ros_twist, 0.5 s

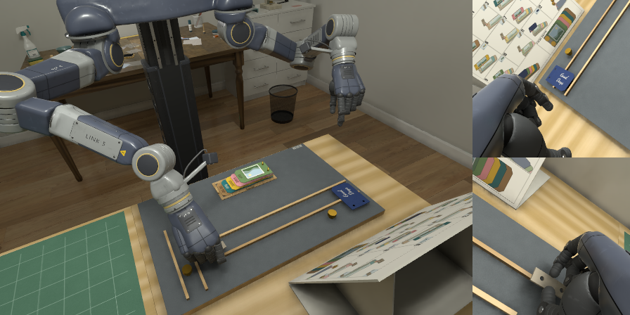R 608 -119 43, -1 15 -99, 100 9 0, 5, tips 18 31 107, 18 60 109, 7 44 65, -10 40 58, -22 40 53. L 445 342 163, 0 0 -100, -90 43 0, 35, tips 15 -12 124, 15 -81 125, 6 -43 74, -10 -40 66, -22 -39 59. Base. Camera 955 -198 571, -73 31 -61, 44 90 -6

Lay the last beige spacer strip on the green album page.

right_twist: {linear: {x: -0.119, y: 0.144, z: 0.037}, angular: {x: -0.09, y: -0.03, z: 0.90}}
right_gripper: {position: 0.000}
right_thumb: {thumb_x: 0.000, thumb_y: 0.000, thumb_z: 0.000}
right_index: {index_x: 0.000, index_y: 0.000, index_z: 0.000}
right_middle: {middle_x: 0.000, middle_y: 0.002, middle_z: -0.001}
right_ring: {ring_x: 0.000, ring_y: 0.005, ring_z: -0.005}
right_little: {little_x: -0.001, little_y: 0.002, little_z: -0.002}
left_twist: {linear: {x: 0.000, y: 0.000, z: 0.000}, angular: {x: 0.00, y: 0.00, z: 0.00}}
left_gripper: {position: 0.036}
left_thumb: {thumb_x: 0.000, thumb_y: 0.000, thumb_z: 0.000}
left_index: {index_x: 0.000, index_y: 0.000, index_z: 0.000}
left_middle: {middle_x: 0.000, middle_y: 0.000, middle_z: 0.000}
left_ring: {ring_x: 0.000, ring_y: 0.000, ring_z: 0.000}
left_little: {little_x: 0.000, little_y: 0.000, little_z: 0.000}
cmd_vel: {linear: {x: 0.000, y: 0.000}, angular: {z: 0.000}}
